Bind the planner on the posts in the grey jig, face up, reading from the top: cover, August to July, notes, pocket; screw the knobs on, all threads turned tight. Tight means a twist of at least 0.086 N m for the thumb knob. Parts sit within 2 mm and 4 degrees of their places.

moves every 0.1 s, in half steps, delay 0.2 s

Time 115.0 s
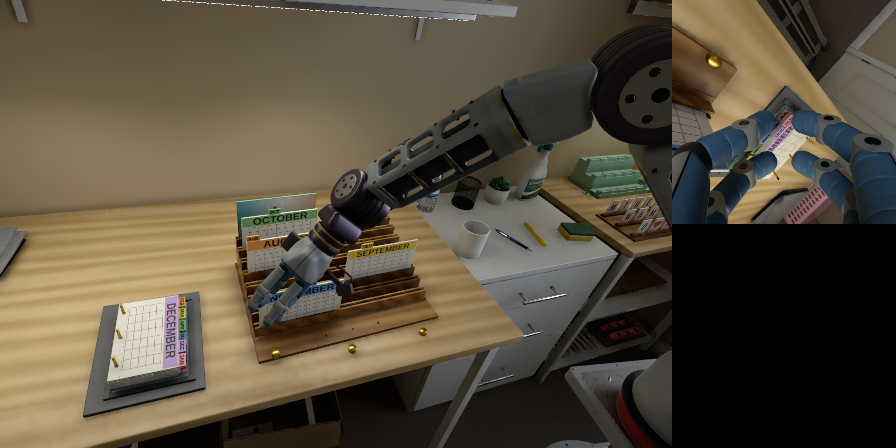C536 R485627367450582473481459411012t519486646i518514646m482514646r482486646e587520353

R553482549544460473500
R553488549546460473500
R551494547544460473500
R547500545542462473500
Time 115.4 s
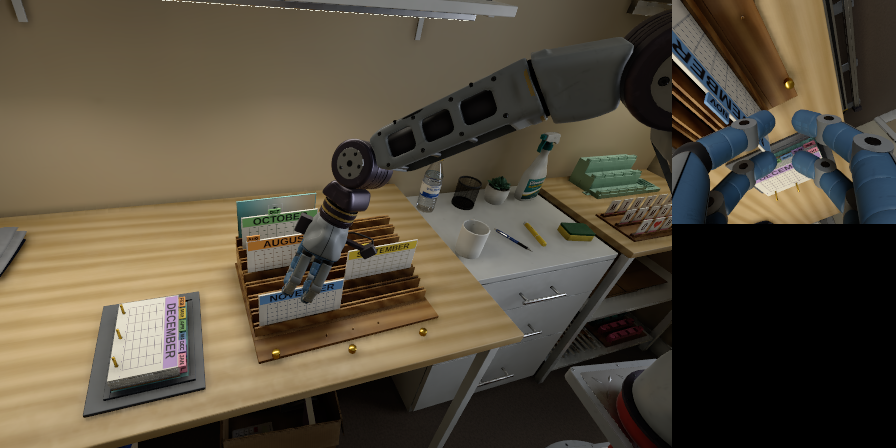C536 R498624378472596491505492400012t519486646i518514646m482514646r482486646e590516351

R537508538535470478500
R526512526525478484500
R515512517515486489500
hold
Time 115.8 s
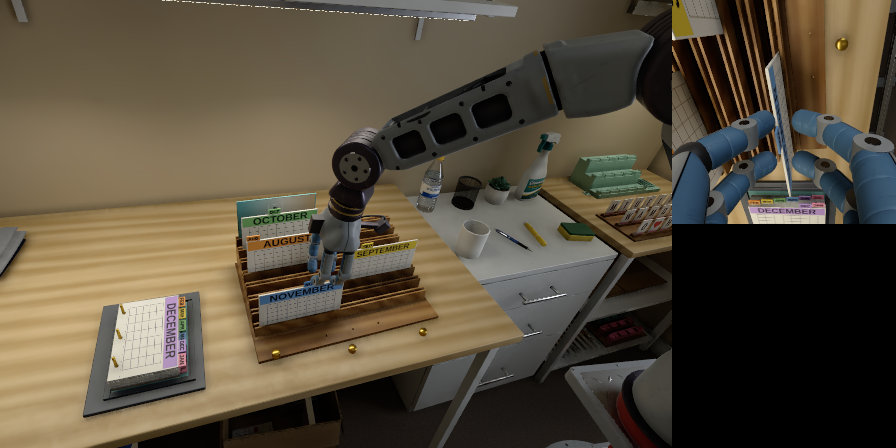C536 R506625386486599509526512404012t519486646i518514646m482514646r482486646e591515349

hold
hold
R500516500
R500528500
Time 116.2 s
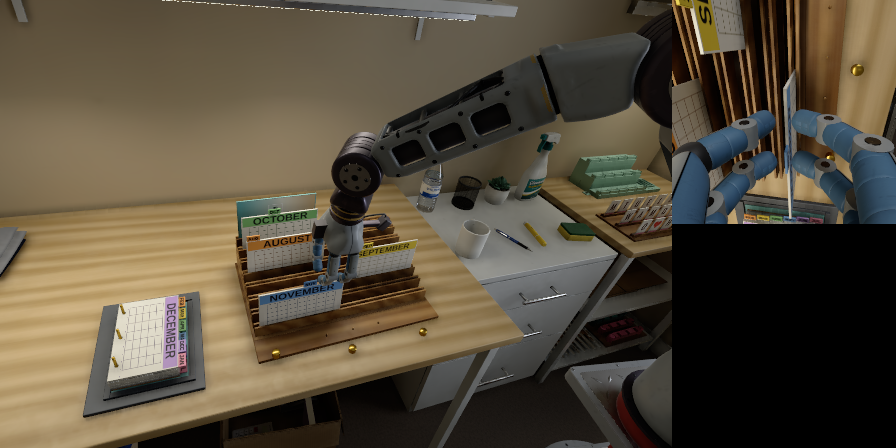C536 R508626387489599513531516406012t519486646i518514646m482514646r482486646e590516349

R500530500
R500524500
R500522500
R500518500t500501500i500499500m500499500r500501500
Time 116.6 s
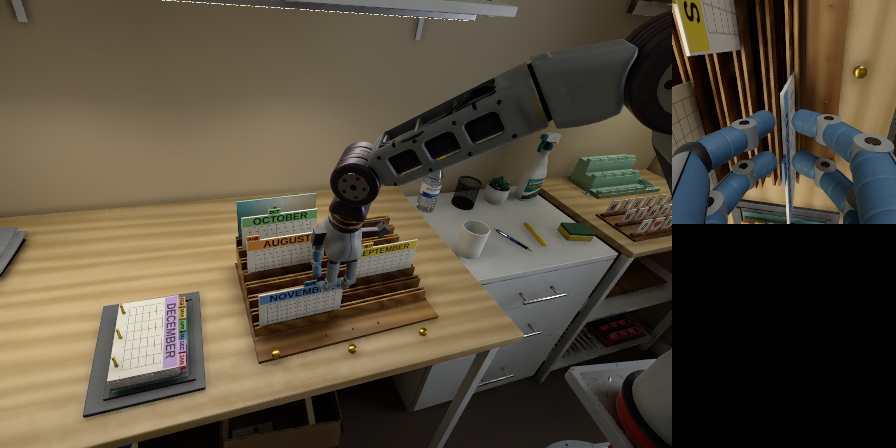C536 R508632387489599513531516406012t519486646i518514646m482514646r482486646e588518350

R500510500t500504500i500495500m500496500r500505500
hold
Rt500504500i500495500m500496500r500505500
Rt500504500i500495500m500496500r500505500
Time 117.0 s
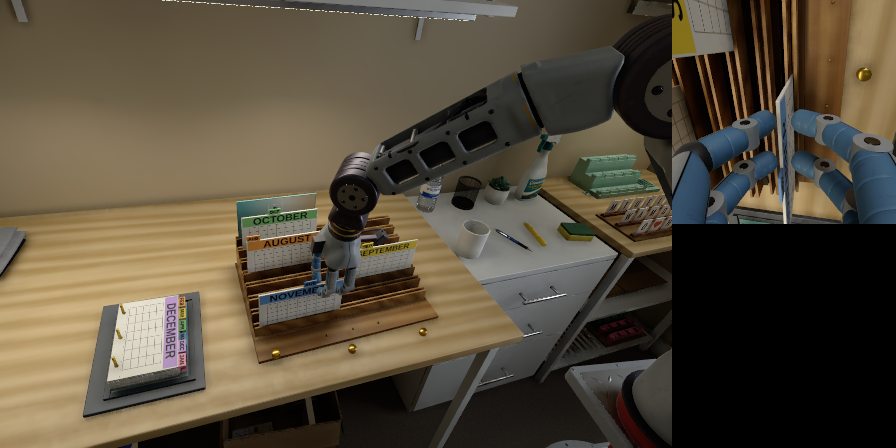C536 R508634387489599513531516406008t519489646i518512647m482512646r482488647e587519351

Rt500504500i500495500m500496500r500505500
Rt500499500i500499500m500496500r500502500
Rt500510495i500483492m500484493r500516492
Rt500522487i500468479m500470480r500531479
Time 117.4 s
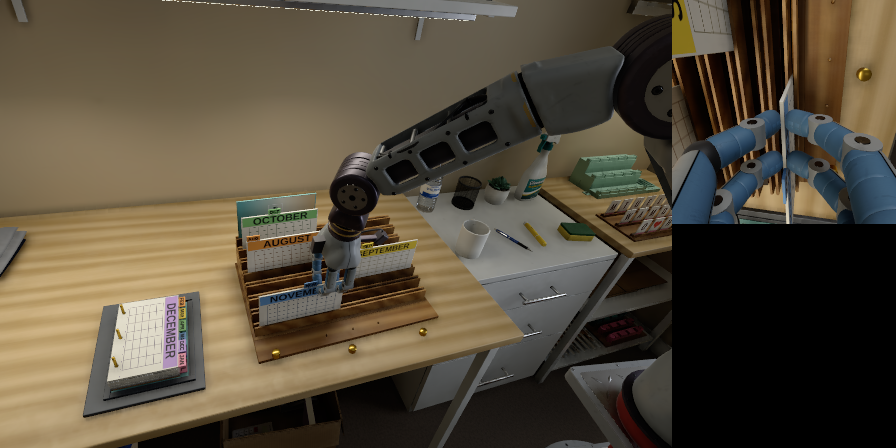C536 R508634387489599513531516406001t519491647i518508647m482508647r482492647e587518351

Rt500530480i500459468m500460469r500541467
R500498500i500461469m500462470
R500482500i500461470m500462471r500540469
R500464500
R496450500
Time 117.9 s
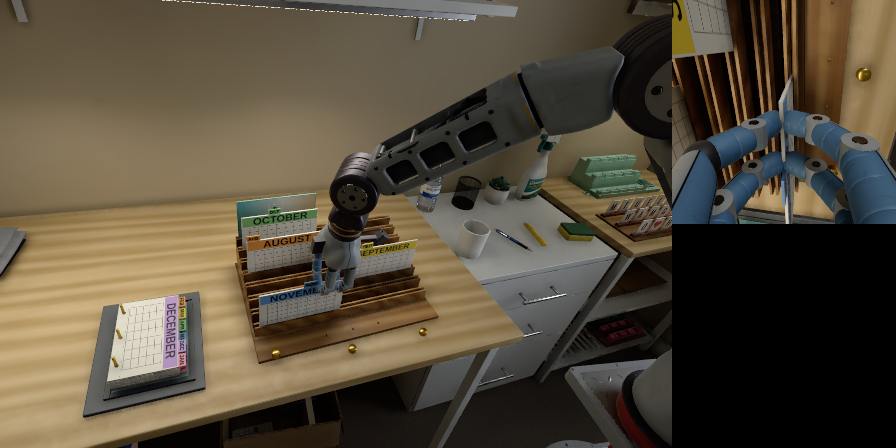C536 R508634387489599513531516406000t519493645i518506646m482506645r482494646e587518350

R490448497496504504500
R475466490485514511500
R461492483475524516500
R445512480465532520500
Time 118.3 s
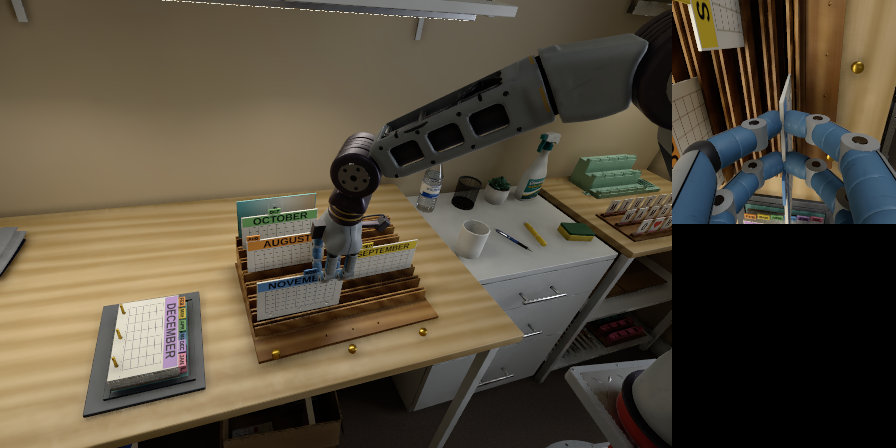C536 R506623386487599511528514405000t519494645i518506646m482506645r482494646e590515350

R436516476459538523500
R430520475454540525500
R426520471452540527500
R424522471452542525500
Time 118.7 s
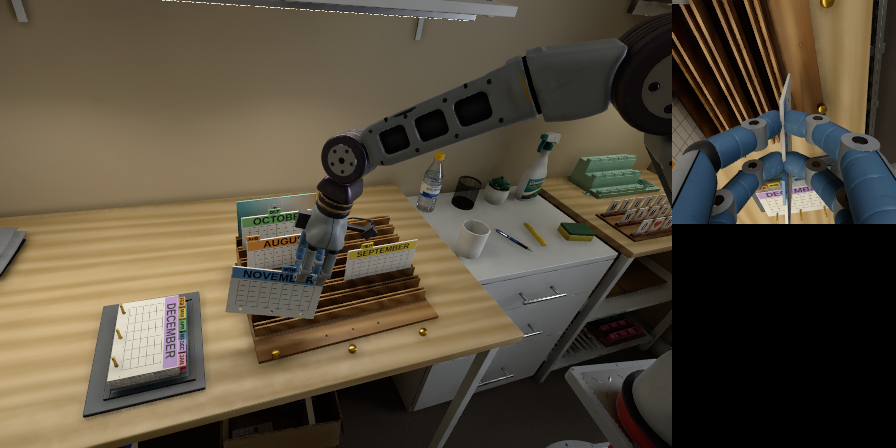C536 R491626380470594486500485401000t519494645i518506646m482506645r482494646e586521355

R422522469452542525500
R422522469452542525500
R424522471452542525500
R424522471452544525500
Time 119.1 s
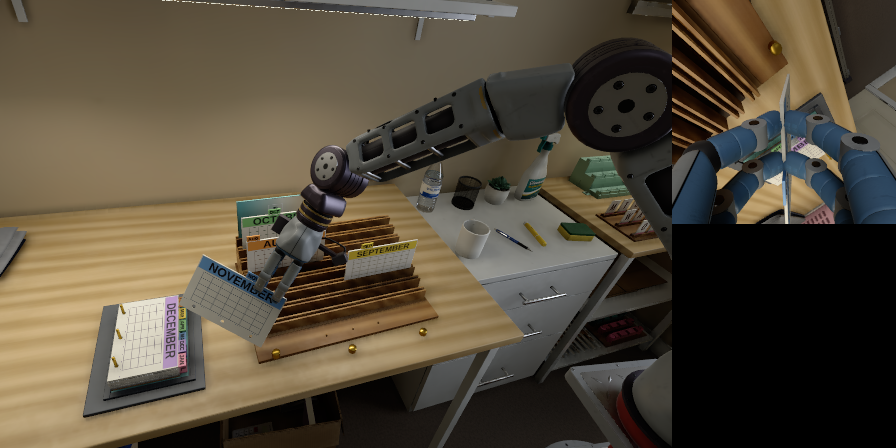C536 R476630373450581469479454414000t519494645i518506646m482506645r482494646e579529359

R422522469452544525500
R422522467452542525500
R424522469452544525500
R428522469453542523500
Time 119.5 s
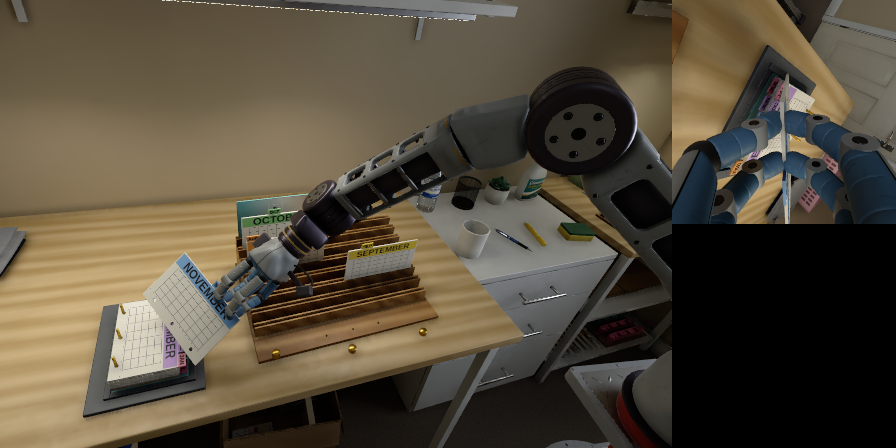C536 R458634367426557464467423445000t519494645i518506646m482506645r482494646e571539360

R434520470457540521500
R450516477467532518500
R469510484479522513500
R484506493490512507500
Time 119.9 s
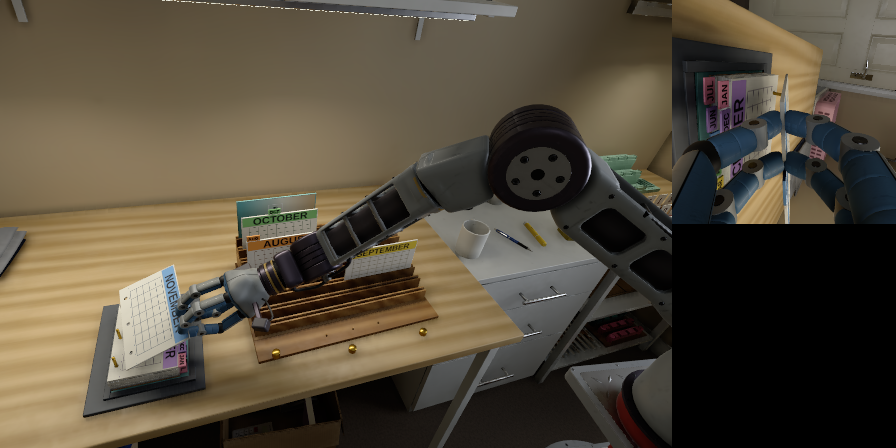C536 R443637360410534473470406484000t519494645i518506646m482506645r482494646e562550355

hold
hold
hold
hold
